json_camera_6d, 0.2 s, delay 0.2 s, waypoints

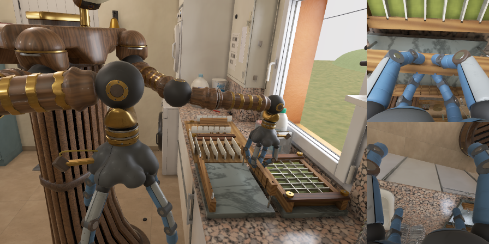R -120 201 515, -4 93 35, 45 -30 84, 195, tips 0 -110 179, 109 0 179, 0 109 179, -109 0 179. L 340 188 1112, -14 93 34, 79 32 -53, 30, tips 0 24 178, 24 2 177, -2 -26 178, -27 -3 178. Base. Camera 697, 4 -93 -35
{"right": {"position": [-0.120, 0.201, 0.515], "rotation": [-0.891, -0.195, 0.410, 0.452, -0.298, 0.841], "gripper": 0.195, "thumb": [0.000, -0.110, 0.179], "index": [0.109, 0.000, 0.179], "middle": [0.000, 0.109, 0.179], "ring": [-0.109, 0.000, 0.179]}, "left": {"position": [0.340, 0.188, 1.112], "rotation": [0.599, -0.195, 0.777, 0.788, 0.319, -0.527], "gripper": 0.030, "thumb": [0.000, 0.024, 0.178], "index": [0.024, 0.002, 0.177], "middle": [-0.002, -0.026, 0.178], "ring": [-0.027, -0.003, 0.178]}, "base": [0.000, 0.000, 0.000]}

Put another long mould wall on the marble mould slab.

{"right": {"position": [-0.119, 0.200, 0.515], "rotation": [-0.891, -0.194, 0.410, 0.452, -0.297, 0.841], "gripper": 0.195, "thumb": [0.000, -0.110, 0.179], "index": [0.109, 0.000, 0.179], "middle": [0.000, 0.109, 0.179], "ring": [-0.109, 0.000, 0.179]}, "left": {"position": [0.340, 0.199, 1.115], "rotation": [0.604, -0.190, 0.774, 0.782, 0.329, -0.530], "gripper": 0.015, "thumb": [0.000, 0.012, 0.172], "index": [0.016, -0.007, 0.173], "middle": [0.008, -0.014, 0.172], "ring": [-0.017, 0.008, 0.173]}, "base": [0.000, 0.000, 0.000]}
